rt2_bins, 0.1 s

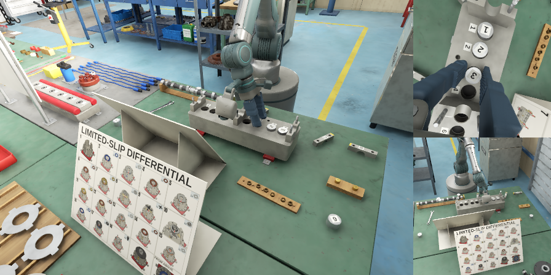R 486 166 106, 0 35 -94, 100 1 0, 31. Base. Camera 1149 429 633, -61 -46 -64, -55 83 -7

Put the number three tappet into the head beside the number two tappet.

0 128 128 128 128 128 128 189 128 128 128
